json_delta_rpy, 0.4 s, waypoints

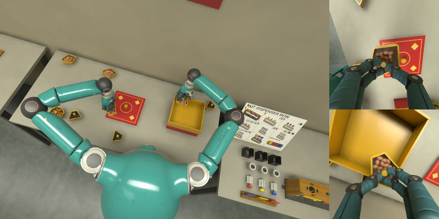R 541 -169 164, -4 2 -100, -36 93 3, 2, tips 0 -11 145, 12 13 147, -12 3 144. L 396 256 171, 1 -1 -100, 96 -29 1, 3, tips 0 11 145, 12 -12 147, -12 -5 145. Base. Camera -77 30 1208, 44 -8 -89, 11 -98 14

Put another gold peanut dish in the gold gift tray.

{"right": {"position": {"x": 3.3, "y": 2.1, "z": -21.1}, "rotation": {"roll": 0.3, "pitch": 0.3, "yaw": -0.5}, "grip": 0.00, "thumb": {"thumb_x": 0.0, "thumb_y": 5.7, "thumb_z": -2.4}, "index": {"index_x": 0.0, "index_y": -10.7, "index_z": -4.0}, "middle": {"middle_x": 0.0, "middle_y": -1.4, "middle_z": -0.5}}, "left": {"position": {"x": 0.1, "y": -0.1, "z": 0.3}, "rotation": {"roll": 0.1, "pitch": 0.0, "yaw": -0.6}, "grip": 0.00, "thumb": {"thumb_x": 0.0, "thumb_y": -7.0, "thumb_z": -2.0}, "index": {"index_x": 0.0, "index_y": 10.0, "index_z": -4.0}, "middle": {"middle_x": 0.0, "middle_y": 1.0, "middle_z": 0.0}}, "base": {"forward": 0.1, "left": 0.2, "turn_left": 0.0}}
